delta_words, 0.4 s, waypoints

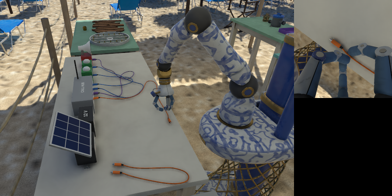R 105 686 929, 7 95 -30, -26 30 92, 16, tips 0 7 125, 18 10 132, -18 10 133. Base. Camera 735, 0 54 84, 100 -1 0

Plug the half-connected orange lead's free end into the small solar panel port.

R right 0 open 14t500521477i500500500m500500500
